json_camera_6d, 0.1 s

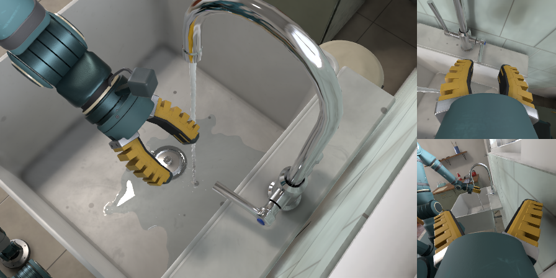R -328 409 153, 65 -65 39, 75 65 -16, 87. L -46 20 565, 70 62 35, -51 78 -37, 45. Camera 975, 3 -42 -91
{"right": {"position": [-0.328, 0.409, 0.153], "rotation": [0.153, -0.393, -0.907, 0.745, 0.648, -0.155], "gripper": 0.087}, "left": {"position": [-0.046, 0.020, 0.565], "rotation": [0.502, -0.080, -0.861, -0.507, 0.780, -0.367], "gripper": 0.045}}

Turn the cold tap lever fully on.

{"right": {"position": [-0.328, 0.409, 0.153], "rotation": [0.154, -0.393, -0.906, 0.745, 0.649, -0.155], "gripper": 0.087}, "left": {"position": [-0.064, 0.010, 0.547], "rotation": [0.504, -0.078, -0.860, -0.511, 0.775, -0.370], "gripper": 0.044}}
